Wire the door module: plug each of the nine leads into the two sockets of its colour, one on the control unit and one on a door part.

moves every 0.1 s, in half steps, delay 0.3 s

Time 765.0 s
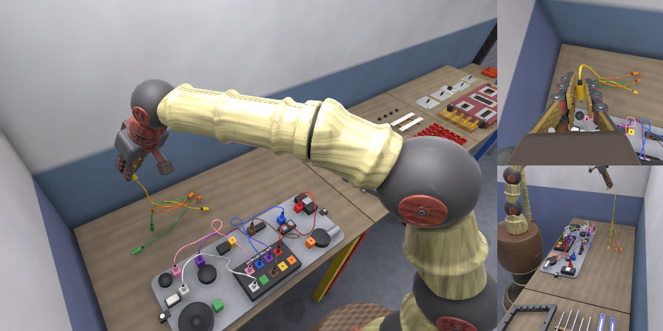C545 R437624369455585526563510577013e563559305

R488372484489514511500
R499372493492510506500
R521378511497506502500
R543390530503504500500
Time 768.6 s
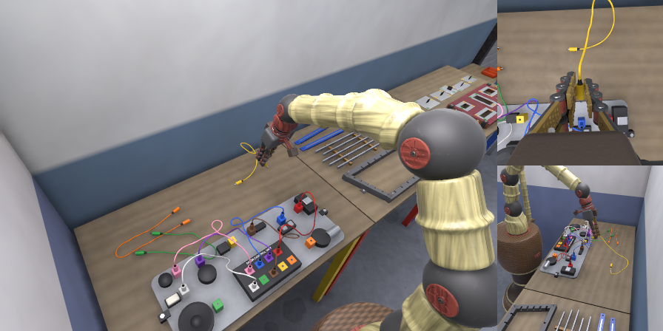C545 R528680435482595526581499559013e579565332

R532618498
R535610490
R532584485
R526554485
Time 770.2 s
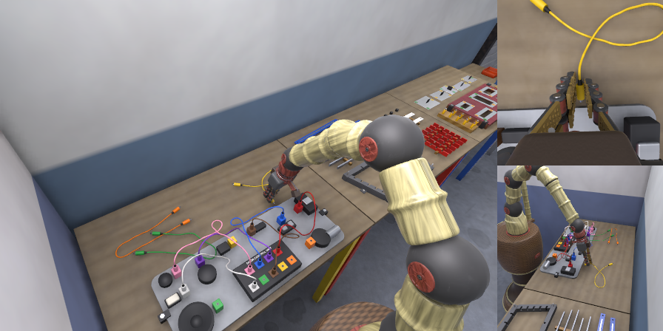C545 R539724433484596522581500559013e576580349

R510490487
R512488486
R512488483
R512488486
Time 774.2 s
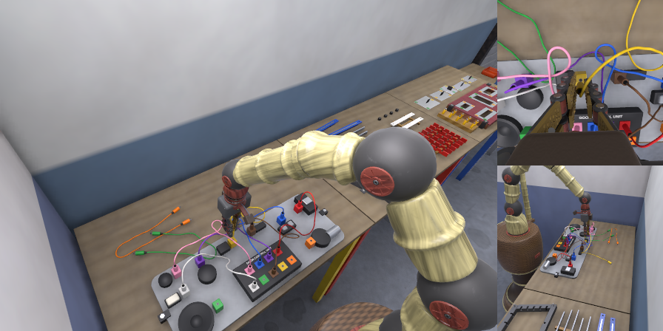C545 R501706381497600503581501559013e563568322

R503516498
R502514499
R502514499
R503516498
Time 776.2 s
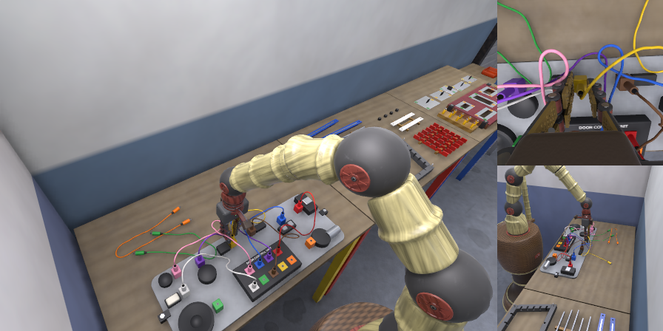C545 R501714381498600502581500559023e558572327

R517468479522500516500
R519444475525500519505
R516416485518496514500
R512400499510486503500
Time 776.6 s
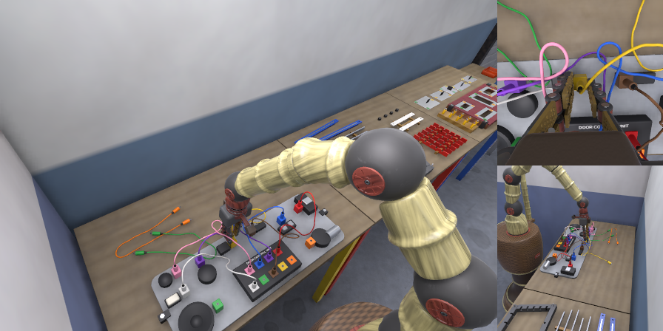C545 R503712379491599512581500559023e564567320

R505410526505464491500
R501434547505442483500
R501460566506424478500
R503478572507414477500
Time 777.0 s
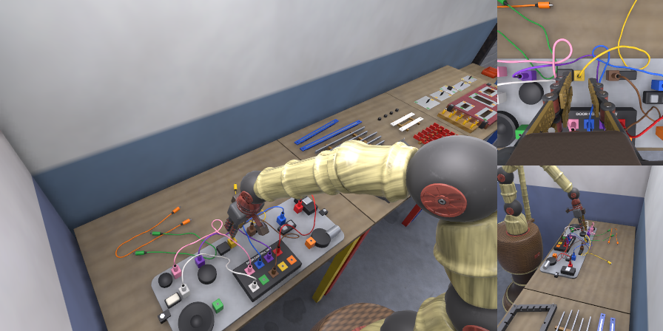C545 R505695378484596521576498565028e575561310

R504488573507410477500
R503490572507408479500
R503492572505408481500
R503496572505410481500
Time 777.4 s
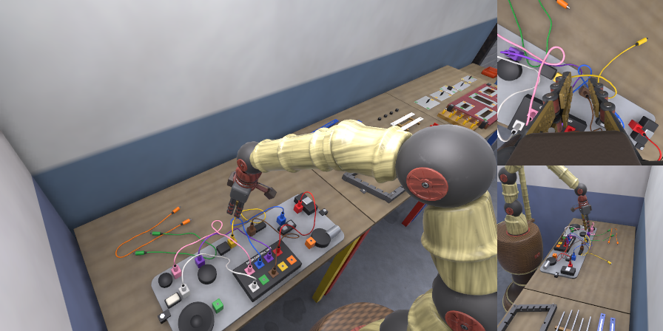C545 R505688392488598517526487596028e573561314

R501498573506410482500
R503502572505408483500
R504510573502408483500
R502520574500408484500
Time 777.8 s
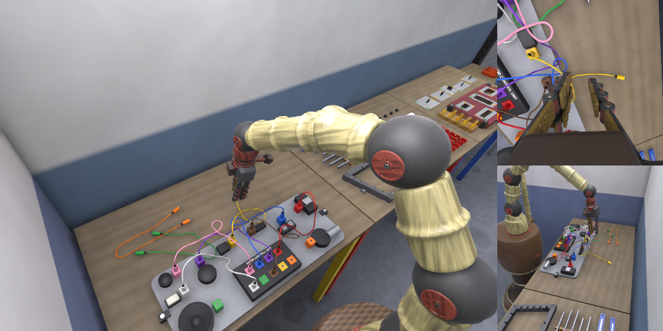C545 R504687410492599513450485585028e567566329

R503538572502408486500
R502556567501412489500
R502578557500426490500
R502590544499442493500
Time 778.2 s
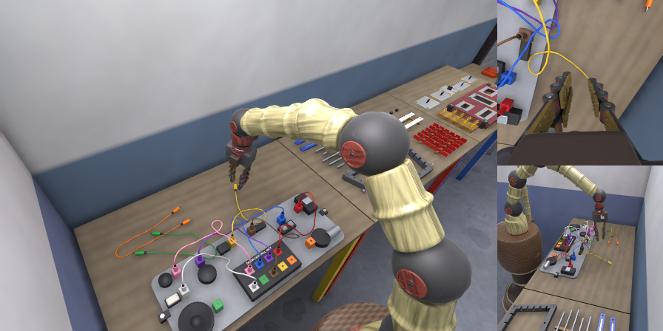C545 R504691424496600509409493541028e562573339

R503580526502464496500
R503554510502482499500
R503524500
hold
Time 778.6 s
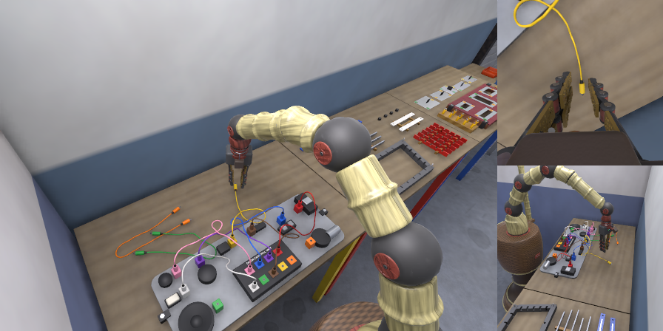C545 R504709436499600506400500491028e556586353

hold
hold
R499506506
R498514514501502502500
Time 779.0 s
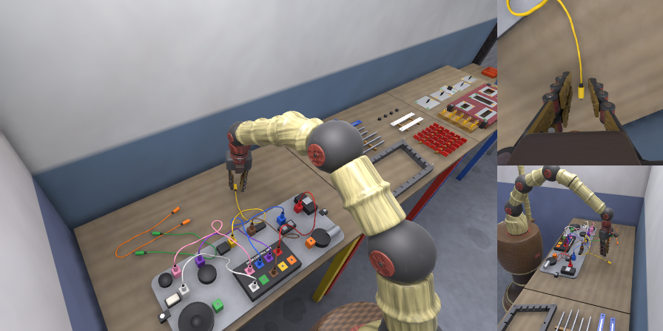C545 R504714437499600507401500487028e555590356

R499524524501504502500
R497530532500506500500
R497536532500506500500
R497534525500506500500
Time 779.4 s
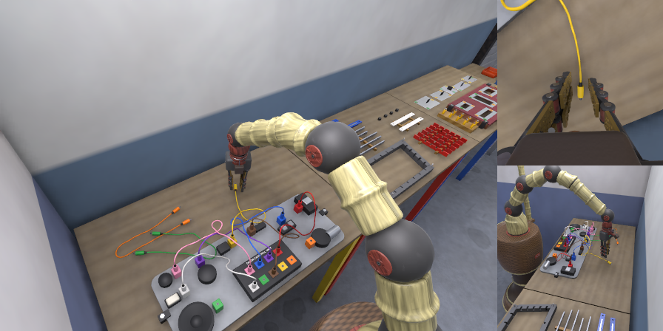C545 R503717439499600507401500488028e554592358

R500530513
R502522503
R504514499
R502508499
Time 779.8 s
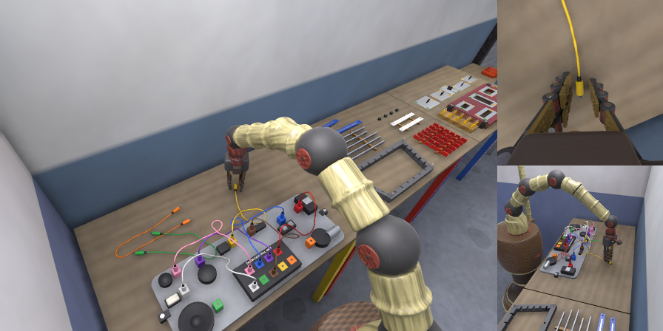C545 R502725446500600506400500492028e552600364

hold
hold
hold
R502502499501500502484
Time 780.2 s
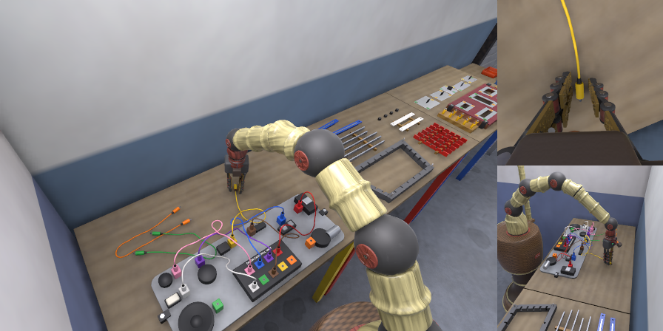C545 R502728446500600507400500492028e551602365

hold
hold
hold
hold
hold
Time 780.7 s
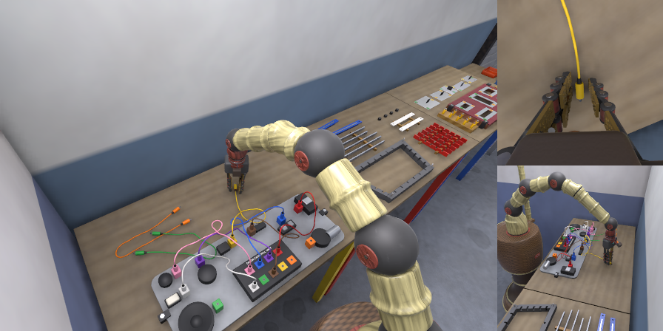C545 R502728446500600507400500492028e551602365

hold
hold
R502482496
R503460495501504502500
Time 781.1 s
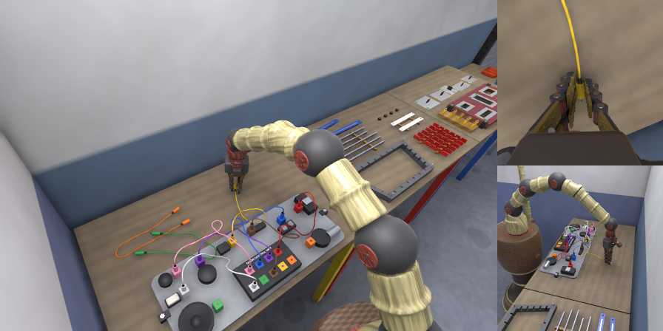C545 R502728446500600507400500492013e551603365

R508422494502516503500
R514394489501532504500
R521386481502556509500
R527400473501576512500
R531424471501588514500
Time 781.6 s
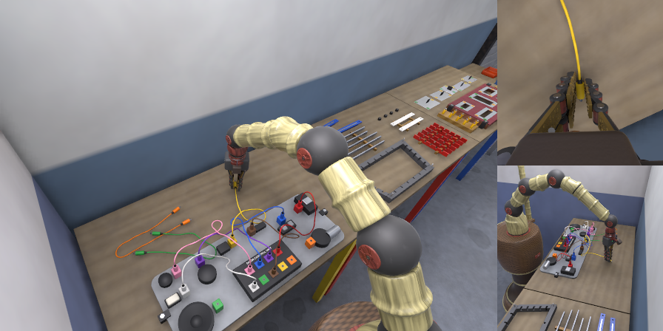C545 R503721445499600508400499497013e553597362

R531448471501594517500
R531472471499596518500
R532482473498596517500
R533492471496596518500
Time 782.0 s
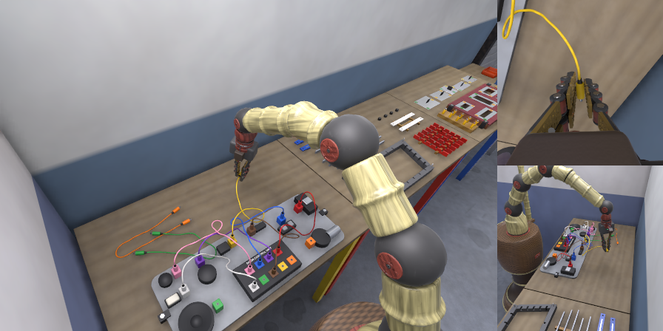C545 R508700441495599511412491547013e560583352

R532498470496594521500
R531504468494594522500
R532512470494594522500
R532528470493594523500
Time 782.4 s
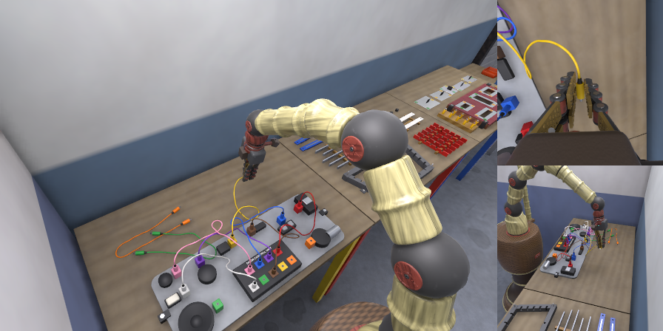C545 R514696435491598515467483593013e566575344

R531548471491592525500
R529572475493582523500
R524590479495568519500
R516582485497544512500
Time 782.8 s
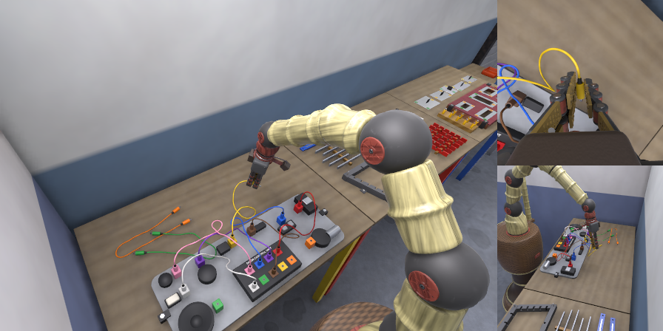C545 R521700428487597519538487592013e571571339

R508558494498522507500
R505526496
R505506496
R503496498
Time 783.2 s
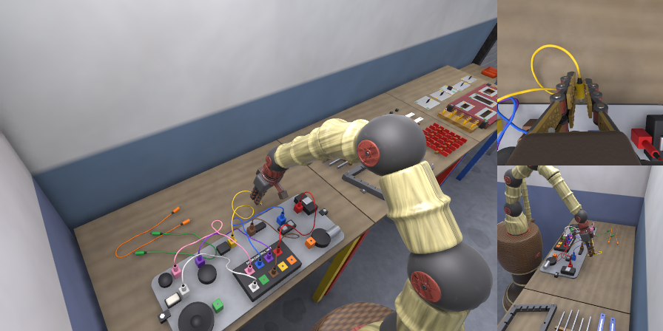C545 R525718424484596523579499562013e571576342

hold
R503498500
R509498505
R521498511
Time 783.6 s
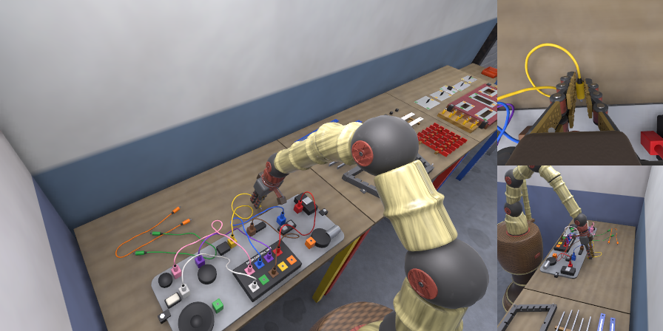C545 R526721424484596523581500559013e570577344

R535498518
R545500525
R551502529
R548502529
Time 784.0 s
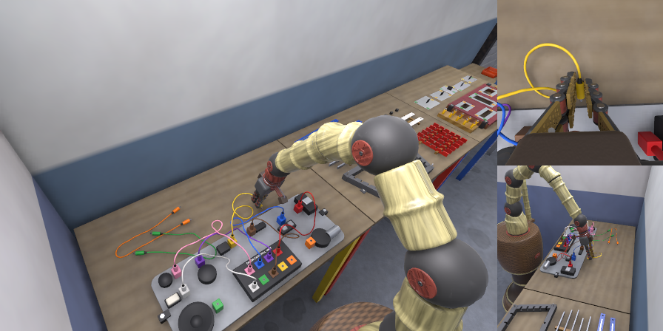C545 R527722425484596523581500559013e571578345

R539506520
R530510509
R520512497
R513508490
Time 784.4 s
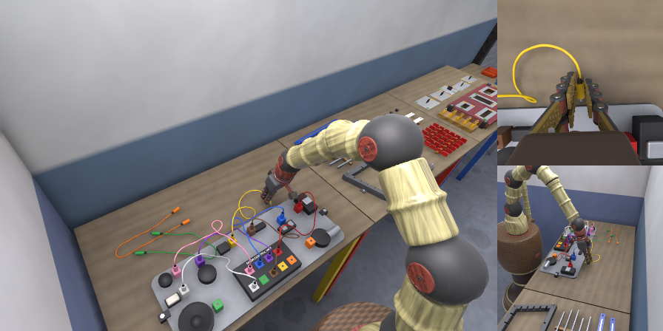C545 R537723431483596522580500559013e576579348

R510500487
R509492488
R509486488
R512486486
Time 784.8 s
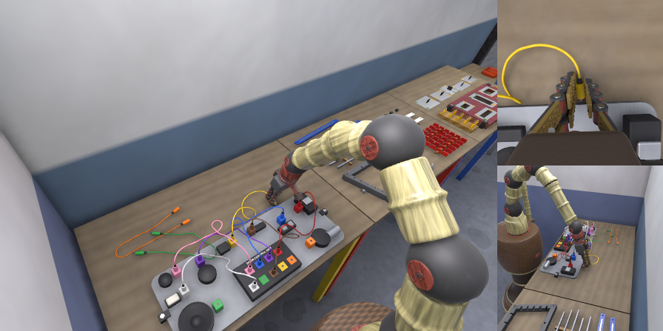C545 R542726432483596522580500559013e577580350

R510488484
R510490484
R512492486
R512494486
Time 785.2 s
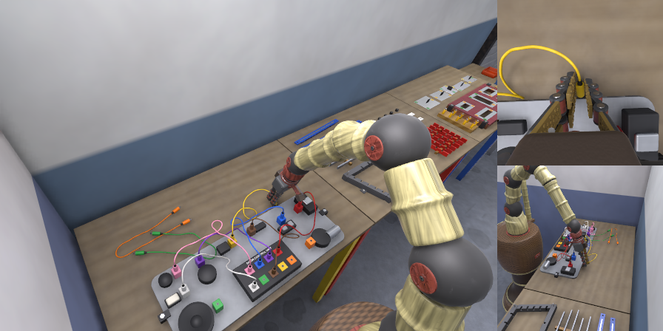C545 R543724430483596523580500559014e578578347

R509496488
R507494492499500498493
R503478495
R500456500
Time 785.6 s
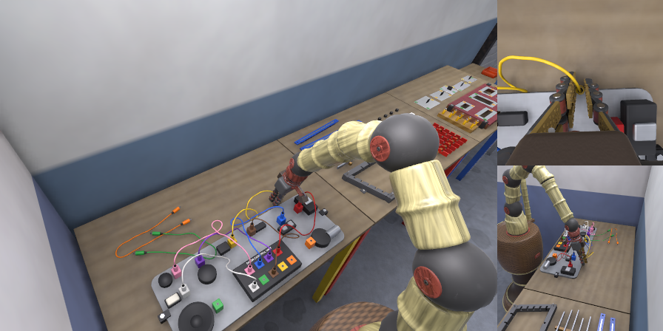C545 R545722427483596523581500559014e580577345

R498424501
R498402497
R500390477
R503394452497500500500
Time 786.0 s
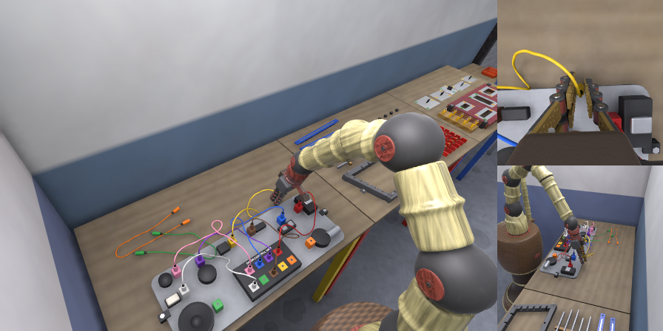C545 R545718427484596523581499559013e580574342

R506410427
R508428407496500498500
R509450391495500497500
R507468383495500497500
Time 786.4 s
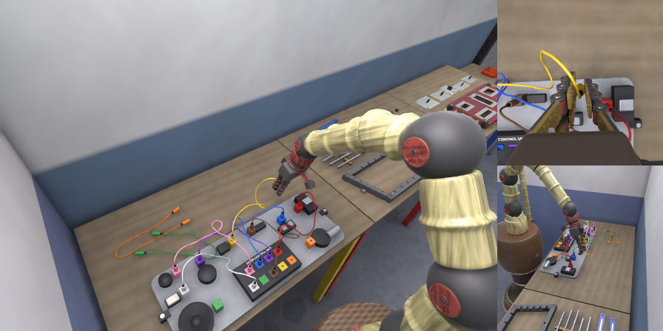C545 R545697422484596523581499559013e585564328

R509484379493500498500
R511494377493500498500
R511504377493500498500
R509510376493500498500
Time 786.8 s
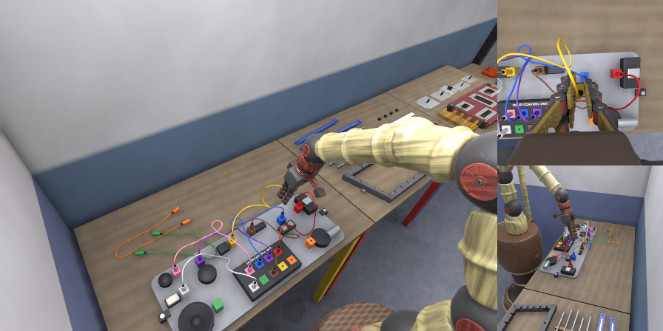C545 R547685400486597521581499559013e591557307

R509522379493500498500
R508534387493500498500
R506550407
R499560434
